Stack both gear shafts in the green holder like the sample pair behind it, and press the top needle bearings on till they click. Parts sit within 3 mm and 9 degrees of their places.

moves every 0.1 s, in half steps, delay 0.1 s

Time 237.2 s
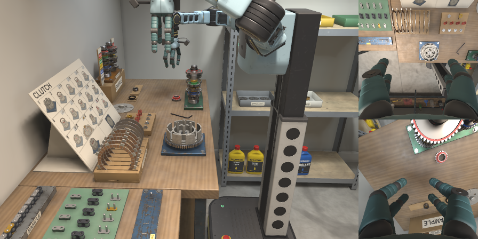C525 R497599632500600501464501407043t519470631i519529631m481529631r481471631e551547685 L491541477500600500507500600112t519566631i519434631m481434631r481566631e553520447

R522580380
R519600405
R515614430
R510608458
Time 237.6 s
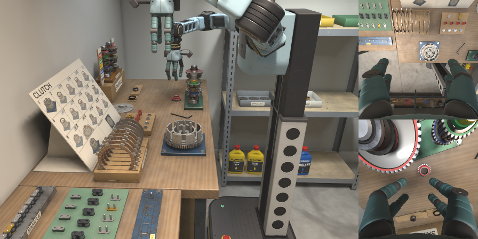C525 R500612615501600501465501406043t519470631i519529631m481529631r481471631e542554677 L491541476500600500507500600112t519566631i519434631m481434631r481566631e553520447

R507590479
R505560494
hold
hold
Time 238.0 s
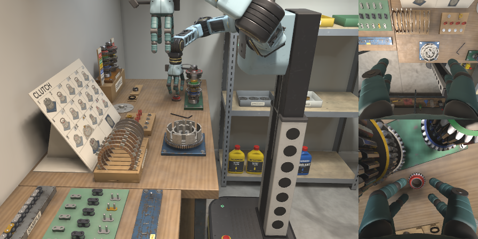C525 R501625611501600500465500406043t519470631i519529631m481529631r481471631e540559675 L491541476500600500507500600112t519566631i519434631m481434631r481566631e553520447

hold
hold
hold
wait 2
R502480501
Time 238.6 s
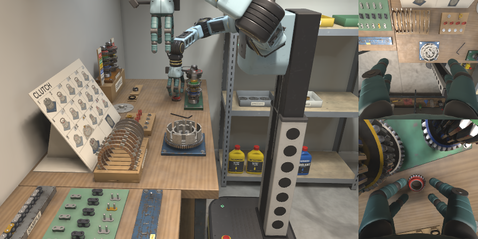C525 R501626611500600500465500406043t519470631i519529631m481529631r481471631e540559675 L491541476500600500507500600112t519566631i519434631m481434631r481566631e553520447

R502456501499500502500
R501424503
R503406503e500460509
R502422505
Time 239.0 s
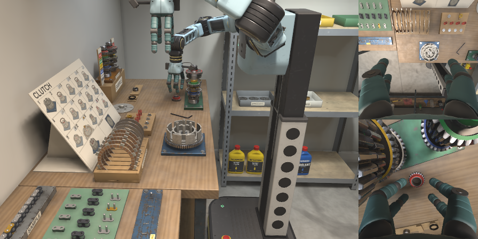C525 R501617611500600499465499406043t519470631i519529631m481529631r481471631e541556676 L491541476500600500507500600112t519566631i519434631m481434631r481566631e553520447

R504458506
R504508506
R504546506
R503568503
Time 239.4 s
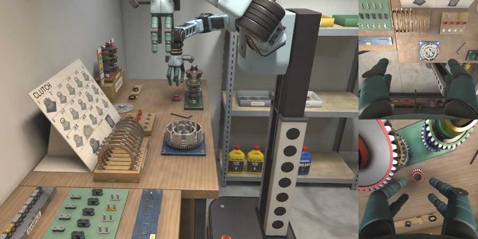C525 R501614611500600500465499406043t519470631i519529631m481529631r481471631e541554677 L491541476500600500507500600112t519566631i519434631m481434631r481566631e553520447

R502574501
R504576502
R504574502
R504570502
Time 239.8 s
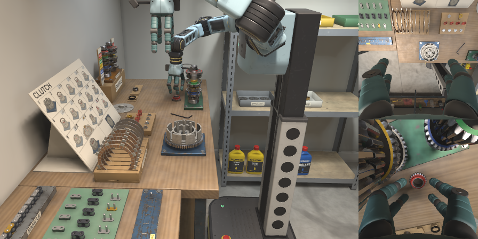C525 R501626612500600500465500406043t519470631i519529631m481529631r481471631e541558676 L491541476500600500507500600112t519566631i519434631m481434631r481566631e553520447

R504560502t500506500i500494500m500495500r500506500
R502542501t500504499i500494499m500494499r500506499
R502524501502504501500t500519494i500472490m500473491r500528490
R502510501t500505500i500495500m500496500r500505500
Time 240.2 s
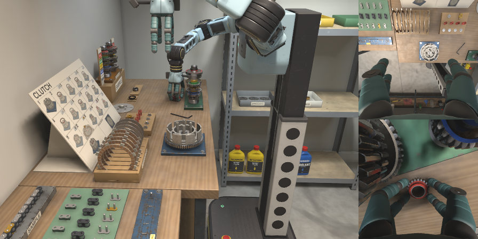C525 R501634612500600500464500407030t519477630i519523630m481522630r481477630e541561675 L491541476500600500507500600112t519566631i519434631m481434631r481566631e553520447

Rt500510497i500484495m500485496r500516495
Rt500526489i500461480m500463481r500538480
Rt500539476i500447456m500448458r500552457
Rt499538476i500447454m500449456r500552455
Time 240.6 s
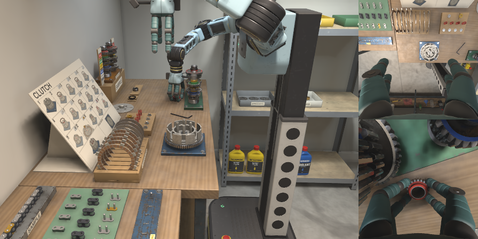C525 R501634611500600500463500407026t520479629i519521630m481520630r481479630e541562675 L491541476500600500507500600112t519566631i519434631m481434631r481566631e553520447

hold
R503502503500500500500t497536478i500448455m500451457
Rr500551456
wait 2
R503482503
R503460503
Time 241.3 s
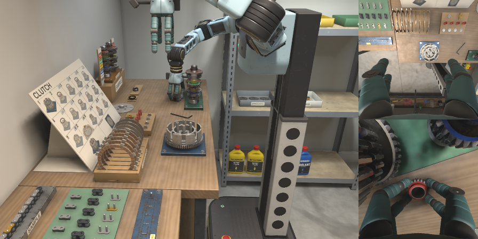C525 R501634611499600500463500407025t520480629i519521630m481520630r481479630e541562675 L491541476500600500507500600112t519566631i519434631m481434631r481566631e553520447

R502420501e498466510
R503386499e497452512
R503362497500504500500
R506354496500508500500
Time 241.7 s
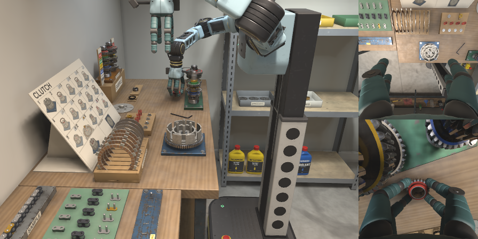C525 R501622612499600500463500407025t520480629i519521630m481520630r481479630e541556677 L491541477500600500507500600112t519566631i519434631m481434631r481566631e553520447

R513364491500520500500
R520380485500530500500
R526406481501542498500
R530428478501548498500
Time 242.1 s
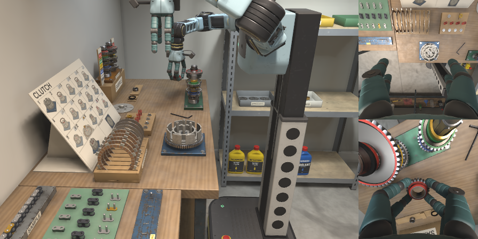C525 R503602610499600500454499411025t520480629i519521630m481520630r481479630e540550677 L491541476500600500507500600112t519566631i519434631m481434631r481566631e553520447

R532448477501552498500
R533464476500552500500
R531470475500552500500e488486492
R531474475498552499500e486486487
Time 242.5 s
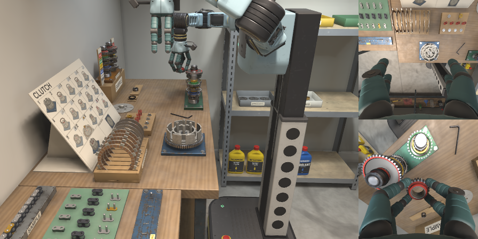C525 R507594606499600500432500427025t520480629i519521630m481520630r481479630e538548676 L491541476500600500507500600112t519566631i519434631m481434631r481566631e553520447

R531476475498552499500
R533476476500552500500
R533478476500552500500
R533480476500552500500
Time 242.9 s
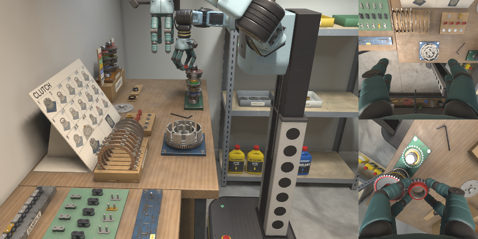C525 R512591602499600500415500448025t520480629i519521630m481520630r481479630e536546674 L491541476500600500507500600112t519566631i519434631m481434631r481566631e553520447

R531484477500554500500t498536479i501448455m501450456r501551456
R531488477500554500500
R531494475498552499500
R533498476498552499500
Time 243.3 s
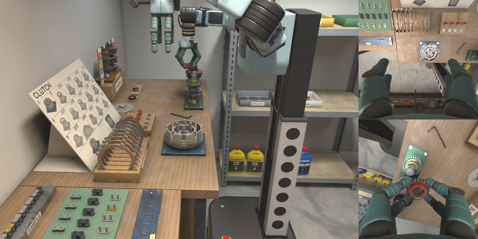C525 R516588599499600501403500474025t520480629i519521630m481520630r481479630e534545671 L491541476500600500507500600112t519566631i519434631m481434631r481566631e553520447

R531500477498550499500
R530502478500548500500
R523508484500538500500i501448455m501450456r501551456
R518512489500528500500i501448455m501450456r501551456
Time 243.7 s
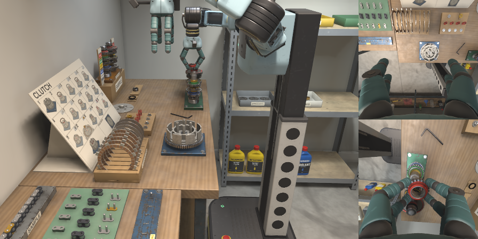C525 R520589595500600500400500500025t520480629i519521630m481520630r481479630e532545669 L491541476500600500507500600112t519566631i519434631m481434631r481566631e553520447

R511512494i501448455m501450456r501551456
Ri501448455m501450456r501551456
Rt497535479i501448455m501450456r501551456
Ri501448455m501450456r501551456
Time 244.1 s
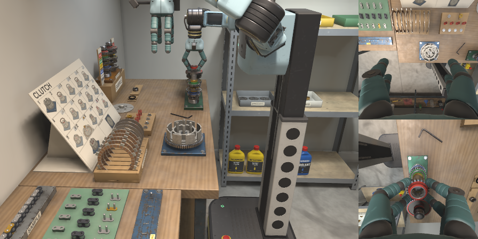C525 R522590594500600501400500509025t520480629i519521630m481520630r481479630e532546668 L491541476500600500507500600112t519566631i519434631m481434631r481566631e553520447

Ri501448454m501450456r501551455
Ri501448454m502450455r502551455
Ri502448454m502450455r502551455
Ri502448454m502450455r502551455
Ri502448454m502450455r502551455
R503500503i502448454m502450455r502551455
Ri502448454m502450455r502551455
Ri502448454m502450455r502551455
Ri502448454m502450455r502551455
Ri502448454m502450455r502551455
